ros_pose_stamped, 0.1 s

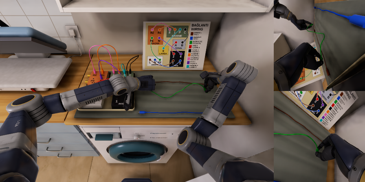R 558 -369 967, -1 -7 -100, 99 -11 0, 1, tips 15 36 124, 16 58 127, 7 45 63, -10 43 56, -22 42 51. L 596 -62 954, 74 -11 -66, 9 99 -7, 0, tips 15 -37 124, 16 -58 126, 7 -44 68, -10 -40 60, -21 -40 54. Base. Head 0 48. Camera 114 0 1449, 67 0 -75, 0 -100 0
right_pose: {position: {x: 0.5581, y: -0.3695, z: 0.9667}, orientation: {x: 0.743, y: 0.668, z: -0.024, w: 0.023}}
right_gripper: {position: 0.0006}
right_thumb: {thumb_x: 0.0151, thumb_y: 0.0361, thumb_z: 0.1242}
right_index: {index_x: 0.0156, index_y: 0.0584, index_z: 0.1266}
right_middle: {middle_x: 0.0066, middle_y: 0.0450, middle_z: 0.0629}
right_ring: {ring_x: -0.0102, ring_y: 0.0428, ring_z: 0.0560}
right_little: {little_x: -0.0219, little_y: 0.0418, little_z: 0.0510}
left_pose: {position: {x: 0.5962, y: -0.0618, z: 0.9544}, orientation: {x: 0.026, y: 0.911, z: -0.051, w: 0.408}}
left_gripper: {position: 0.0000}
left_thumb: {thumb_x: 0.0147, thumb_y: -0.0368, thumb_z: 0.1241}
left_index: {index_x: 0.0156, index_y: -0.0582, index_z: 0.1264}
left_middle: {middle_x: 0.0066, middle_y: -0.0437, middle_z: 0.0679}
left_ring: {ring_x: -0.0096, ring_y: -0.0401, ring_z: 0.0600}
left_little: {little_x: -0.0208, little_y: -0.0400, little_z: 0.0543}
base: {forward: 0.0000, left: 0.0000, turn_left: 0.000}
head: {pan: 0.000, tilt: 0.839}

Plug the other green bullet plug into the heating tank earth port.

right_pose: {position: {x: 0.5608, y: -0.3549, z: 0.9733}, orientation: {x: 0.742, y: 0.670, z: -0.014, w: 0.010}}
right_gripper: {position: 0.0000}
right_thumb: {thumb_x: 0.0168, thumb_y: 0.0493, thumb_z: 0.1197}
right_index: {index_x: 0.0177, index_y: 0.0444, index_z: 0.1217}
right_middle: {middle_x: 0.0066, middle_y: 0.0450, middle_z: 0.0627}
right_ring: {ring_x: -0.0106, ring_y: 0.0422, ring_z: 0.0556}
right_little: {little_x: -0.0215, little_y: 0.0418, little_z: 0.0509}
left_pose: {position: {x: 0.6098, y: -0.0708, z: 0.9880}, orientation: {x: -0.037, y: 0.927, z: -0.068, w: 0.366}}
left_thumb: {thumb_x: 0.0158, thumb_y: -0.0479, thumb_z: 0.1211}
left_index: {index_x: 0.0181, index_y: -0.0432, index_z: 0.1214}
left_middle: {middle_x: 0.0066, middle_y: -0.0437, middle_z: 0.0657}
left_ring: {ring_x: -0.0097, ring_y: -0.0406, ring_z: 0.0573}
left_little: {little_x: -0.0208, little_y: -0.0399, little_z: 0.0527}
base: {forward: -0.0001, left: -0.0001, turn_left: 0.000}
